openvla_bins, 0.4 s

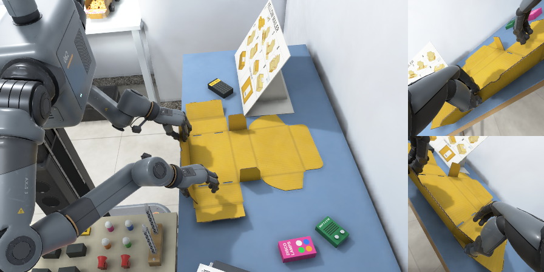R -18 160 1065, 17 64 75, 89 -43 17, 58, tips 17 9 124, 27 84 125, 6 84 125, -16 84 121. L -76 5 1213, 28 66 70, -96 24 15, 0, tips 16 -38 123, 24 -52 124, 6 -52 124, -13 -51 121. Base. Camera 932, -8 -68 -72

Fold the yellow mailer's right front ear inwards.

153 101 137 129 107 94 154 128 128 128 128 128 128 128 128 128 128 128 128 128 128 128 128 128 128 0 128 128 128 128 128 128 128 128 128 128 128 128 128 128 128
